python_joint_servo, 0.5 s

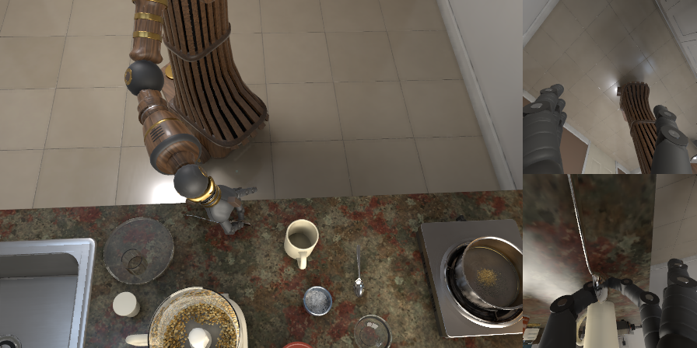R joints 32 43 61 -121 83 40, 641 -550 23, 38 27 -88, -52 85 4, 0, tips 0 -12 143, 23 87 141, 0 3 143, -23 87 141. L joints -9 142 120 -46 59 -69, 435 370 283, 0 0 -100, 0 -100 0, 126, tips 0 76 145, 23 -74 147, 0 -74 147, -23 -74 147. Torso joints 800. Camera 920 -839 1090, -27 36 -89, 75 66 4
right.servo_j([0.565, 0.751, 1.060, -2.117, 1.451, 0.696])
right.gripper.move(0.000)
right.move_thumb(0.000, -0.012, 0.143)
right.move_index(0.023, 0.087, 0.141)
right.move_middle(0.000, 0.003, 0.143)
right.move_ring(-0.023, 0.087, 0.141)
left.servo_j([-0.153, 2.472, 2.094, -0.801, 1.024, -1.198])
left.gripper.move(0.126)
left.move_thumb(0.000, 0.076, 0.145)
left.move_index(0.023, -0.074, 0.147)
left.move_middle(0.000, -0.074, 0.147)
left.move_ring(-0.023, -0.074, 0.147)
torso.move(0.800)

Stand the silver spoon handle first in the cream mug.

right.servo_j([0.615, 0.803, 1.194, -2.107, 1.550, 0.856])
right.move_thumb(0.000, 0.003, 0.136)
right.move_middle(0.000, -0.016, 0.132)
left.servo_j([-0.155, 2.472, 2.093, -0.801, 1.023, -1.199])
